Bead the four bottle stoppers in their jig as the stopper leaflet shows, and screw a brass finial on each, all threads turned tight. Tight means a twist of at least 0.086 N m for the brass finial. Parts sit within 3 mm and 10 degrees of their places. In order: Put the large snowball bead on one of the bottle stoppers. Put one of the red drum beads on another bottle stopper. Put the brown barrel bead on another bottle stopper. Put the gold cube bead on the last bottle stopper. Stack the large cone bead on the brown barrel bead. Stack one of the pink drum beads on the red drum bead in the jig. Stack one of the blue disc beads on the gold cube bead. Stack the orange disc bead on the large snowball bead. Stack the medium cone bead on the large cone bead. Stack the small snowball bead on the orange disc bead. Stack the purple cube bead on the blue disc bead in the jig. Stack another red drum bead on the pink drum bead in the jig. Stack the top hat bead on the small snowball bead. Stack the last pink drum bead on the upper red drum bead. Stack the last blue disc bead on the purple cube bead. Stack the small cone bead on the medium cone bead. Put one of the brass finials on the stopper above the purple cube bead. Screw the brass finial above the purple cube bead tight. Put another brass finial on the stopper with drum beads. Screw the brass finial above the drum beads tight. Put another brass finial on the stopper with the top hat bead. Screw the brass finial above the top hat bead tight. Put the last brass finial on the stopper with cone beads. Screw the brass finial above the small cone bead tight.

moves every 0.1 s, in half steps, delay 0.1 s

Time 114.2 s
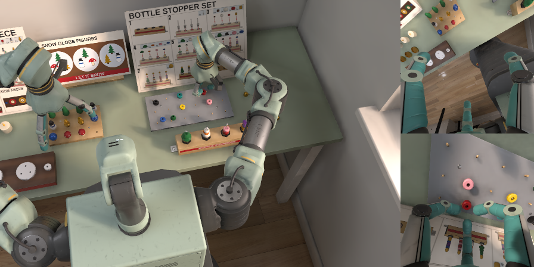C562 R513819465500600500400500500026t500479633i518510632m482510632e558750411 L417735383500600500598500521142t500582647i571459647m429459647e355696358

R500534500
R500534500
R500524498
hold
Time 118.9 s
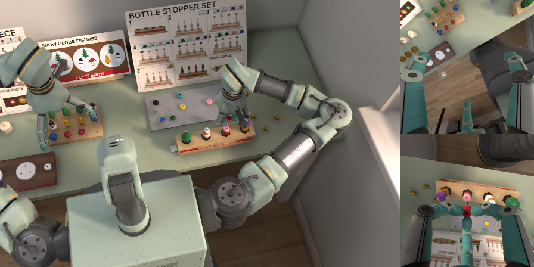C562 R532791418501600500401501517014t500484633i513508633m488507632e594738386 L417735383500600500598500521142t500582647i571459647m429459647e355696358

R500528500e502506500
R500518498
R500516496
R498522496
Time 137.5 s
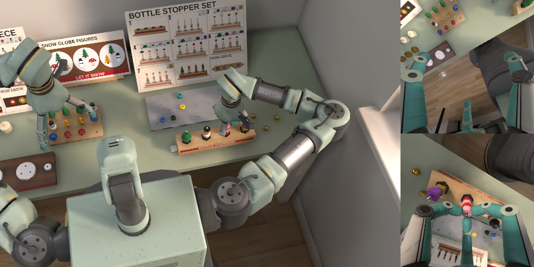C562 R531802418500600500402500482018t500482632i515508633m486507632e594740386 L417735383500600500598500521142t500582647i571459647m429459647e355696358

hold
hold
hold
R498488498t500499500i501501500m499501500
R494474499
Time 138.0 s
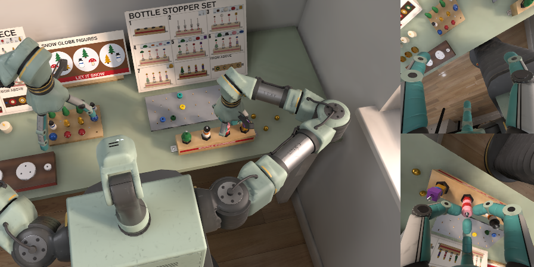C562 R532802418500600500402500482024t500480632i517510632m483510632e594740386 L417735383500600500598500521142t500582647i571459647m429459647e355696358

R474454506
R451442514
R424460523500492502500
R406488530500484500500
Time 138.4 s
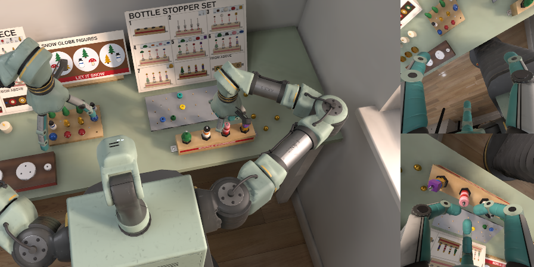C562 R527796419500600500402500482026t500479632i518510632m482510632e592738388 L417735383500600500598500521142t500582647i571459647m429459647e355696358

R402516531500472500500
R408530528500464500500
R412538526500458500500
R412546526500456502500
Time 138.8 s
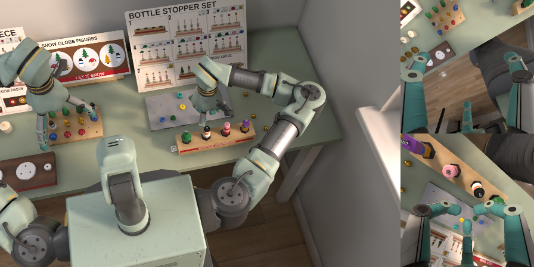C562 R512798424500600499405500467026t500479632i518510632m482510632e580739399 L417735383500600500598500521142t500582647i571459647m429459647e355696358

R400554533502456502500
R391562536502458502500
R381570538502460500500
R381570538502462500500
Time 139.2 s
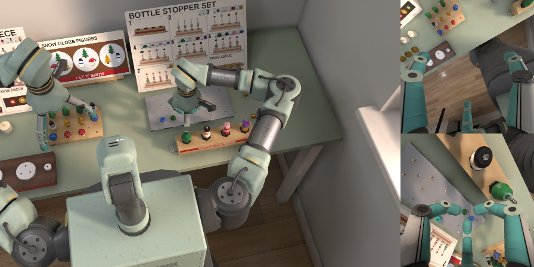C562 R496807429500600499416500446026t500479632i518510632m482510632e565743408 L417735383500600500598500521142t500582647i571459647m429459647e355696358

R392562533502466500500
R412550528502472502500
R443532517502482502500
hold
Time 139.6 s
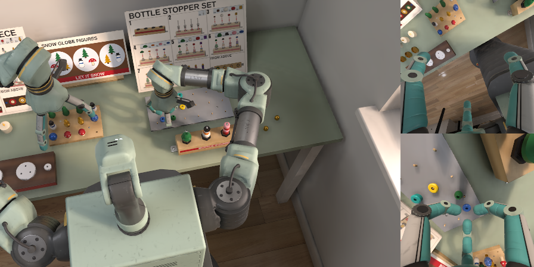C562 R479817435500600500428500431026t500479632i518510632m482511632e547749414 L417735383500600500598500521142t500582647i571459647m429459647e355696358

hold
R500498500500498500500
hold
hold
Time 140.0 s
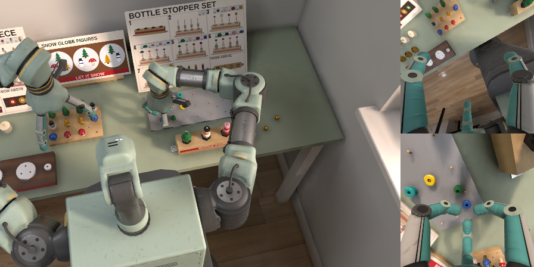C562 R477819436500600500430500429026t500479632i518510632m482511632e544750415 L417735383500600500598500521142t500582647i571459647m429459647e355696358

hold
R500514498
R500532498
R502544498
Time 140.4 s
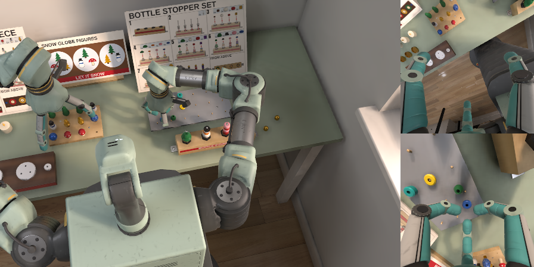C562 R477820436500600500430500429026t500479632i518510632m482511632e543750415 L417735383500600500598500521142t500582647i571459647m429459647e355696358

R502540498
R502526500
hold
R500502498
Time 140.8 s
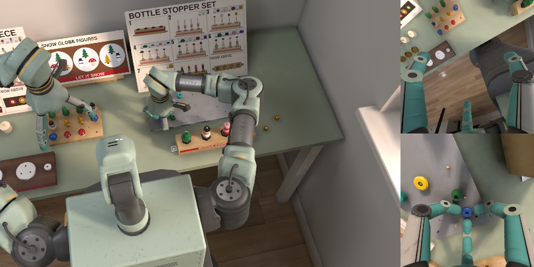C562 R477826436500600500430500429026t500479632i518510632m482511632e543754414 L417735383500600500598500521142t500582647i571459647m429459647e355696358

Rt500504500i497498500m503498500
Rt500505500i496498500m504498500
Ri496498500m504498500
Rt500504500i496498500m504498500
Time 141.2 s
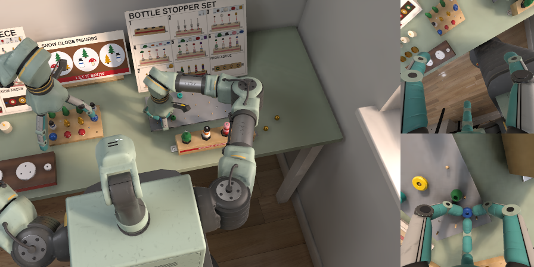C562 R477826436500600500430500429019t500483632i516509632m485509632e543755414 L417735383500600500598500521142t500582647i571459647m429459647e355696358

Ri496498500m504498500
Rt500499500i499500500m500499500
Rt500501498i497498497m503498497
Rt500502498i496497496m505497496
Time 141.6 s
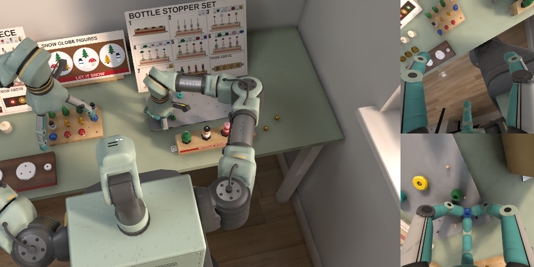C562 R477826436500600500430500429016t500484632i514508633m486508633e543755414 L417735383500600500598500521142t500582647i571459647m429459647e355696358

Rm504498497
Rt500504498i496498498m505498497
Ri495497497m506497497
Rt500505498i494497497
Rt500505497i494496496m507496496
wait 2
R502490498t500504498i496497498m505497497
R504476498
R514448495
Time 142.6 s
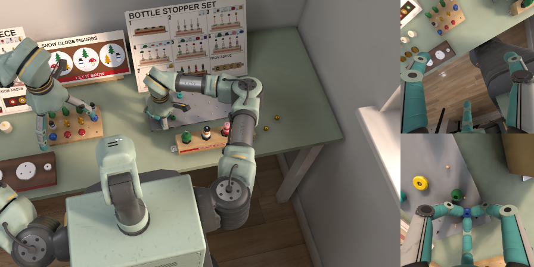C562 R477826436500600500430500429015t500484632i513508632m487508632e543755414 L417735383500600500598500521142t500582647i571459647m429459647e355696358

R531422491
R559410485
R586412478
R608424475
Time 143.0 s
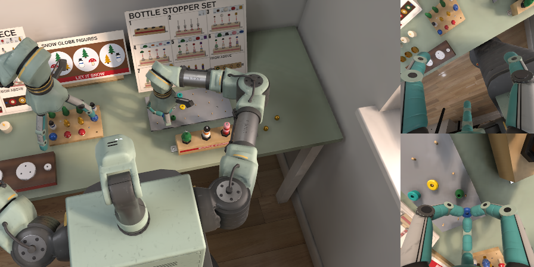C562 R481816435500600500430500429015t500484632i513507633m487508632e548749414 L417735383500600500598500521142t500582647i571459647m429459647e355696358

R620436472
R626448471500500500500t500504497i495497497m505496497
R628456469i496497497m504497497
R630460469
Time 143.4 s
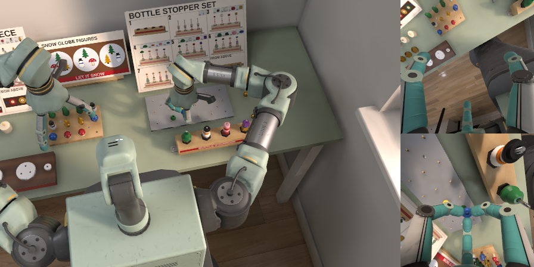C562 R499805432500600500430500429014t500484632i513507633m487508632e565741408 L417735383500600500598500521142t500582647i571459647m429459647e355696358

R630464469
R630466469e601472419
R630466467e593472412
R630466467
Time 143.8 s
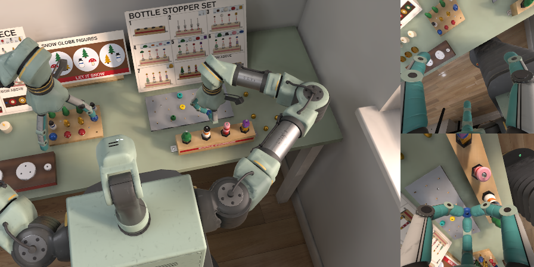C562 R520800427499600501430500429014t500484632i513507632m487508632e584737396 L417735383500600500598500521142t500582647i571459647m429459647e355696358

R628466469
R614470472
R592474476
R557482483
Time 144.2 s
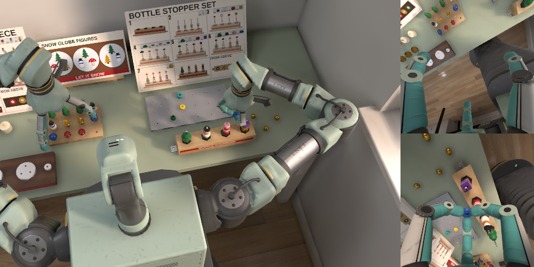C562 R541795423499600500430500429014t500484632i513507632m487508632e598734381 L417735383500600500598500521142t500582647i571459647m429459647e355696358

R527490492
hold
hold
hold
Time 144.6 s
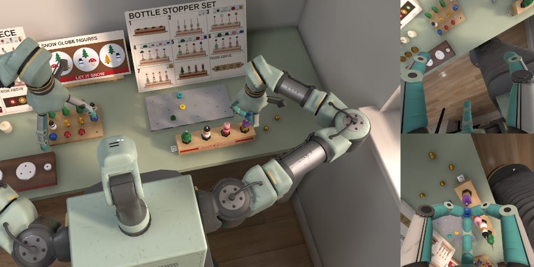C562 R548793421500600500430500429014t500484632i513507632m487508632e602733375 L417735383500600500598500521142t500582647i571459647m429459647e355696358

hold
R500496496
hold
hold
hold
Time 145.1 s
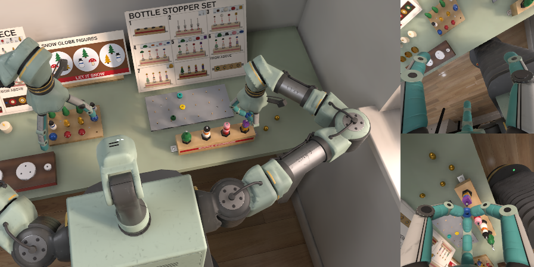C562 R548793421500600500430500429014t500484632i513507632m487508632e602733375 L417735383500600500598500521142t500582647i571459647m429459647e355696358

Rm504496497
hold
R498506498
R498520498
R498530498
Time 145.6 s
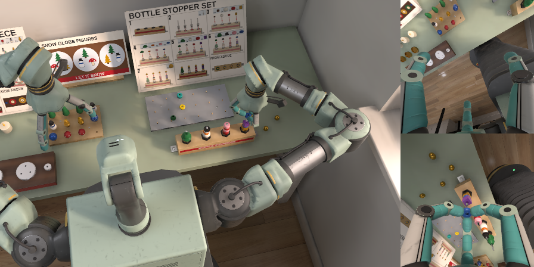C562 R548793421500600500430500429014t500484632i513507632m487508632e602733375 L417735383500600500598500521142t500582647i571459647m429459647e355696358

R498528498
R498520498
R500514498
R500514498
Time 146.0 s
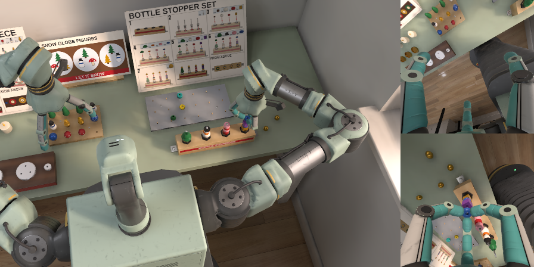C562 R548798421500600500430500429014t500484632i513507632m487508632e602735375 L417735383500600500598500521142t500582647i571459647m429459647e355696358

R500522498
R498522498t500502499i498498499m502498499
R498516496t500501500i499500500m501500500
Rt500498500i501501500m499501500
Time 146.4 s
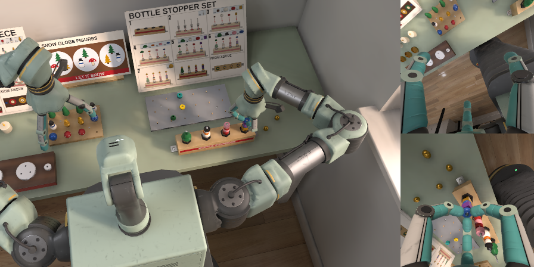C562 R548802421500600500430500429015t500484632i513507633m487508633e602736375 L417735383500600500598500521142t500582647i571459647m429459647e355696358

Rt500497500i503502500m497502500
Rt500496500i504502500m496502500
hold
Ri502501500
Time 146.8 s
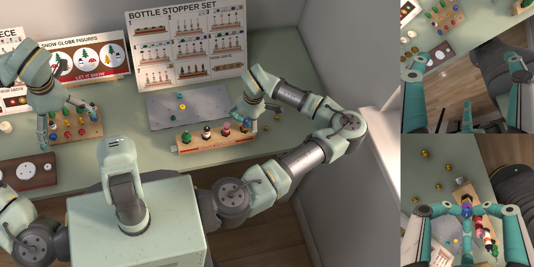C562 R548802421500600500430500429021t500481632i516509632m484509633e602736375 L417735383500600500598500521142t500582647i571459647m429459647e355696358

hold
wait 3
R500486498
R496472500
R476452504
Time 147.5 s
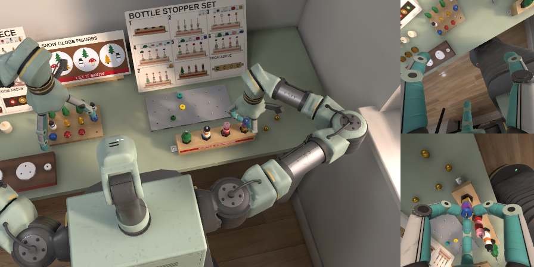C562 R548802421500600500430500429024t500480632i517510632m483510633e602736375 L417735383500600500598500521142t500582647i571459647m429459647e355696358

R451440510
R417458519500496500500
R392486527500490500500
R376518533500480500500e414502600
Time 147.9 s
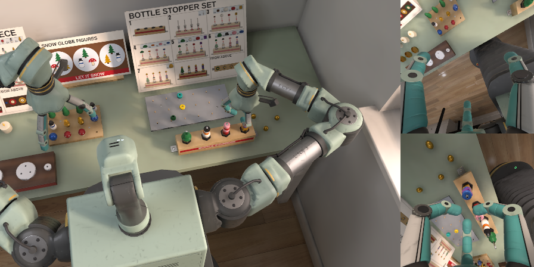C562 R540794423500600500430500428024t500480632i517510632m483510633e599734380 L417735383500600500598500521142t500582647i571459647m429459647e355696358

R374538533500470500500
R374550531500468500500m500501500
R376556531500468500500
R376560531500472500500
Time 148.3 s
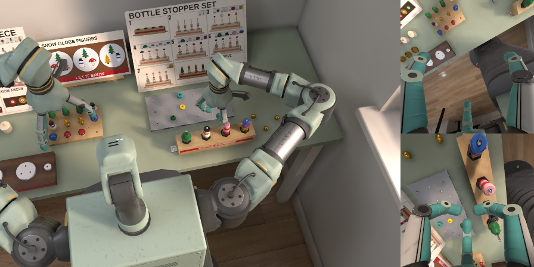C562 R520801429500600500442500419024t500480632i517510632m483510633e585735395 L417735383500600500598500521142t500582647i571459647m429459647e355696358

R378562531502476500500
R378562531502478500500
R380560530502478502500
R394554527500480502500
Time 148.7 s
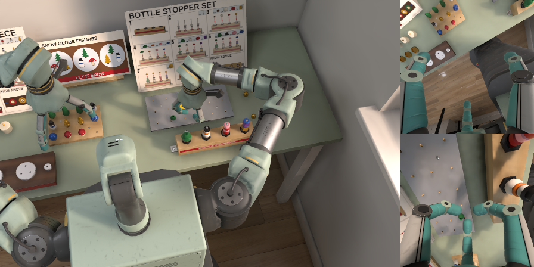C562 R500811434501600500454500411024t500480632i517510632m483511633e567741407 L417735383500600500598500521142t500582647i571459647m429459647e355696358

R412542522500484502500
R445526513502490500500
R470512505
hold
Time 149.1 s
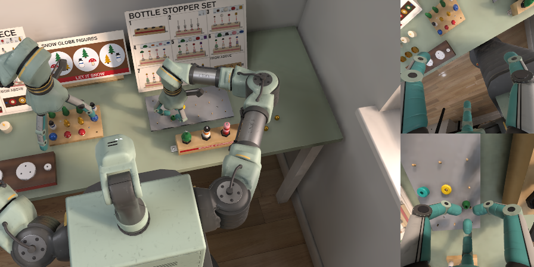C562 R487818437500600500462500408024t500480632i517510632m483511633e552746413 L417735383500600500598500521142t500582647i571459647m429459647e355696358

hold
hold
hold
R500514500
R500532500
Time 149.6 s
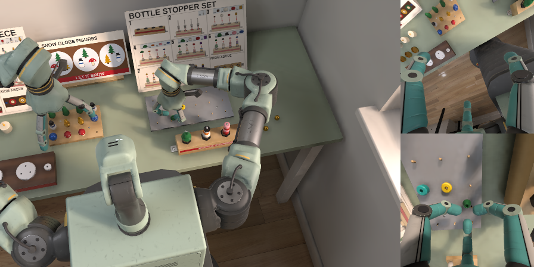C562 R486818438500600500462500407024t500480632i517510632m483511633e551746414 L417735383500600500598500521142t500582647i571459647m429459647e355696358

R502546498
R502546498
R502532498
R500516498500500502500
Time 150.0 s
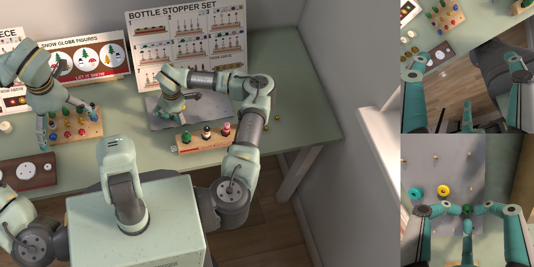C562 R486825438500600500462500407024t500480632i517510632m483511633e550750413 L417735383500600500598500521142t500582647i571459647m429459647e355696358

R500504498
Rt500504500i496498500m503497500
R502496498500500500500t500505500m504497500
Rt500505500i496498500m504497500
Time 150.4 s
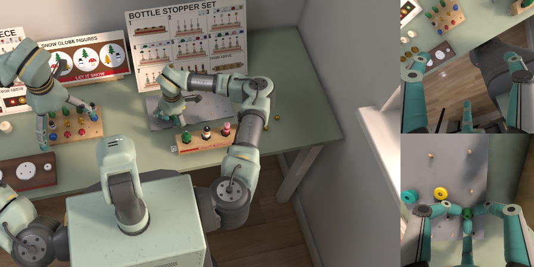C562 R486827438500600500462500407022t500481632i517509632m483510633e550752413 L417735383500600500598500521142t500582647i571459647m429459647e355696358

Rt500504500i496498500m505498500
R500498498t500499500i500500499m502499500
Rt500501498i496498497m503498497
Rt500504497i493496495m506496495
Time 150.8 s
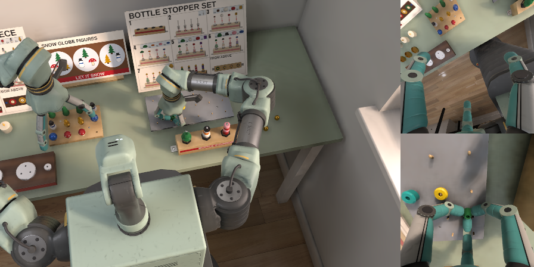C562 R486827438500600500462500407015t500484633i514508633m487508634e550752413 L417735383500600500598500521142t500582647i571459647m429459647e355696358

Rt500506497i492495495m507496495
Rt500504498i494496497m505498497
hold
Ri494496496m506497496
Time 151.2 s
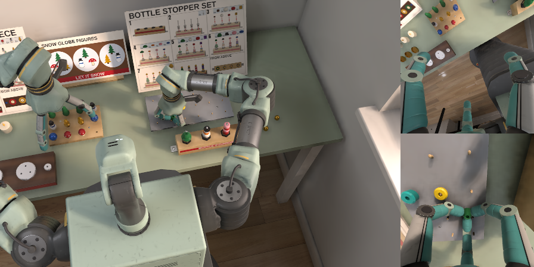C562 R486827438500600500462500407014t500485632i513508632m487507632e550752413 L417735383500600500598500521142t500582647i571459647m429459647e355696358

Rt500504497
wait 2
R500488498t500505497i493495495
R502474498
R503446492
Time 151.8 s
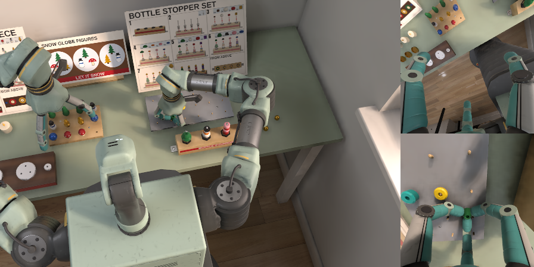C562 R486827438500600500462500407014t500485632i513508632m487507632e550752413 L417735383500600500598500521142t500582647i571459647m429459647e355696358

R507422483m507497496
R513404467
R522396448
R532402429i492495494m507496495
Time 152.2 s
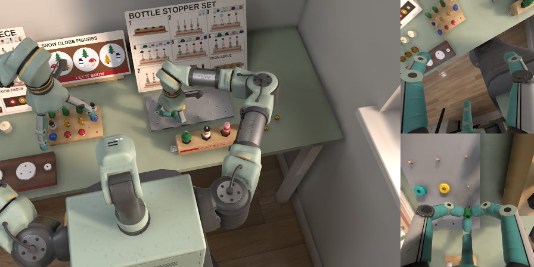C562 R487817436500600500462500407014t500485632i513508632m488507632e553746413 L417735383500600500598500521142t500582647i571459647m429459647e355696358

R537412415t500506496
R540424404i492494494
R542432400
R538442410
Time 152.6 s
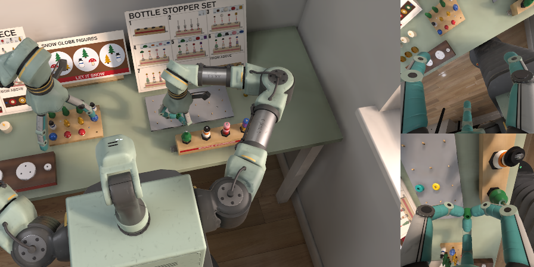C562 R492802424499600501462500407014t500485632i513508632m488507632e561738410 L417735383500600500598500521142t500582647i571459647m429459647e355696358

R532454427
R520470452
hold
hold
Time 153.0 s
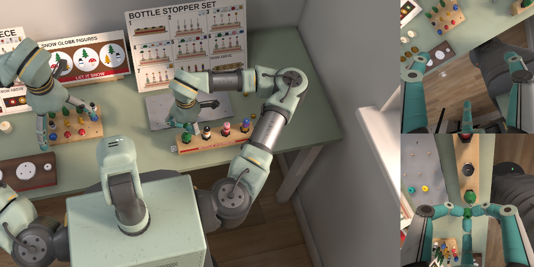C562 R498794411500600501462500407014t500485632i513507632m488507632e568734407 L417735383500600500598500521142t500582647i571459647m429459647e355696358

hold
hold
hold
hold
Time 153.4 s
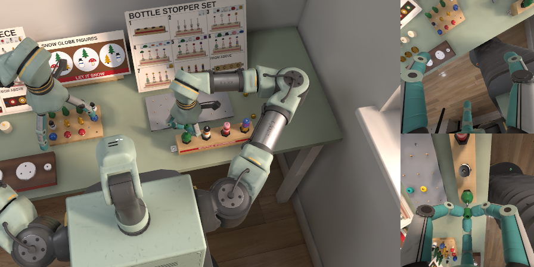C562 R498794410500600500462500408014t500485632i513507632m488507632e568733407 L417735383500600500598500521142t500582647i571459647m429459647e355696358

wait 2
R500512498
R500526498
R500532498
R500526498
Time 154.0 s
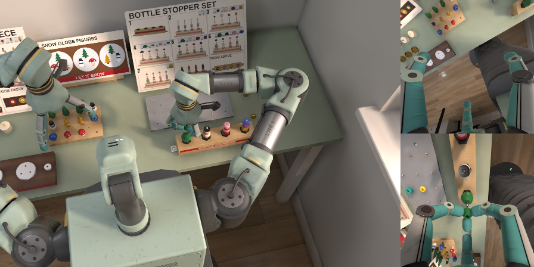C562 R498795410500600500462500407014t500485632i513507632m488507632e568734407 L417735383500600500598500521142t500582647i571459647m429459647e355696358

R500518498
R500514498
R500518498
R500524498
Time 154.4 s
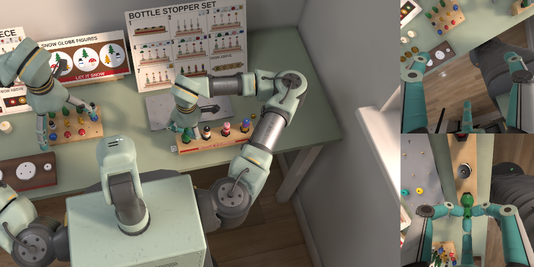C562 R498799410500600500462500407014t500485632i513507632m488507632e568737407 L417735383500600500598500521142t500582647i571459647m429459647e355696358

R500526498
R500522498t500505497i494495496m505497497
R500514498t500502499i498498499m502499499
Rt500499500i501500500m499500500
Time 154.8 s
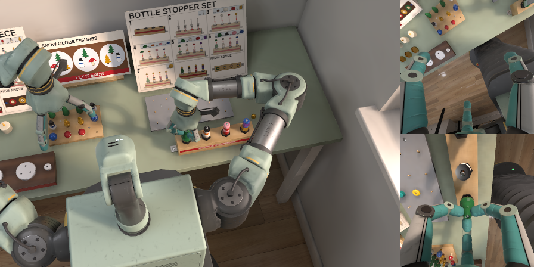C562 R498803410500600500462500407014t500485632i513507632m488507632e568740407 L417735383500600500598500521142t500582647i571459647m429459647e355696358

Rt500498500i502501500m498501500
Rt500496500i503502500m497502500
hold
Rm498502500
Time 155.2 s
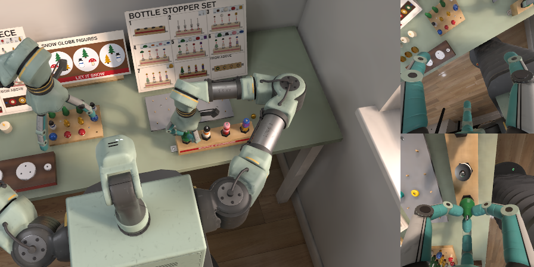C562 R498804410500600500462500407018t500482632i515508632m486508632e568740407 L417735383500600500598500521142t500582647i571459647m429459647e355696358

Rm498501500
hold
hold
R500478498
R504458500
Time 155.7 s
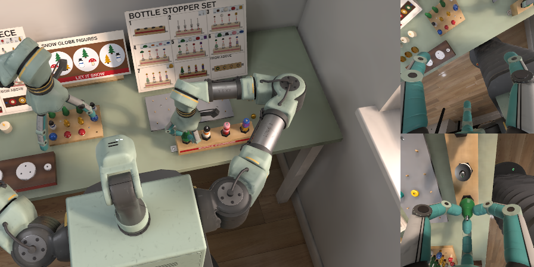C562 R498805410500600500462500407023t500480632i517509633m483509632e568740407 L417735383500600500598500521142t500582647i571459647m429459647e355696358

R523438510
R546432520500496500500
R567446530500478500500
R575466534500456500500e559462459
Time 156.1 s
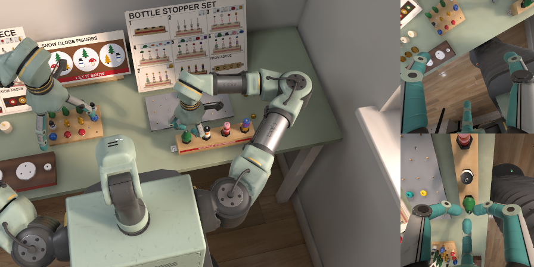C562 R502796413500600500463500407023t500480632i517509633m483509632e571735405 L417735383500600500598500521142t500582647i571459647m429459647e355696358

R571486530500424500500e549464462
R561496527500400500500e537474469
R559500527500388498500e534478471
R563502529500386498500m500501500
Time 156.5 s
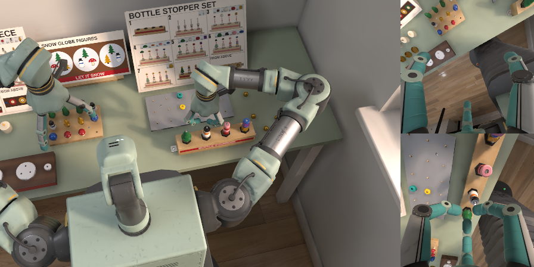C562 R513793418499600500504500400023t500480632i517509633m483509632e580730399 L417735383500600500598500521142t500582647i571459647m429459647e355696358

R577504535502386500500
R590506540502384500500
R592508542500380500500
R584508539500376500500
